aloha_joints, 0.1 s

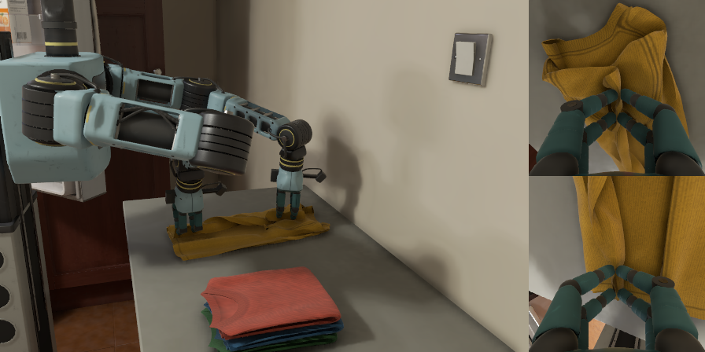R joints 83 23 -111 121 -110 53 3, 291 45 809, -5 35 -94, 15 -93 -35, 0, tips 19 -10 129, 19 7 127, -19 8 128, -19 -9 129. L joints 80 7 -97 56 -98 85 -53, 553 67 820, -3 14 -99, -22 -97 -13, 0, tips 19 10 129, 19 -6 128, -19 -8 129, -19 8 128. Torso joints 665. Base. Camera 233 -1050 1292, 22 93 -30, 98 -22 2
[1.402, 0.129, -1.685, 0.971, -1.708, 1.486, -0.926, 0.00, 0.019, 0.010, 0.129, 0.019, -0.006, 0.128, -0.019, -0.008, 0.129, -0.019, 0.008, 0.128, 1.446, 0.405, -1.931, 2.104, -1.912, 0.929, 0.048, 0.00, 0.019, -0.010, 0.129, 0.019, 0.007, 0.127, -0.019, 0.008, 0.128, -0.019, -0.009, 0.129, 0.665, 0.000, 0.000, 0.000]

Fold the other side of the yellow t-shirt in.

[1.401, 0.095, -1.698, 0.932, -1.716, 1.501, -0.929, 0.00, 0.019, -0.007, 0.120, 0.019, 0.019, 0.112, -0.019, 0.019, 0.112, -0.019, -0.019, 0.112, 1.417, 0.475, -1.939, 2.125, -1.937, 0.849, 0.004, 0.00, 0.019, 0.007, 0.120, 0.019, -0.017, 0.113, -0.019, -0.018, 0.112, -0.019, 0.017, 0.113, 0.665, 0.000, 0.000, 0.000]
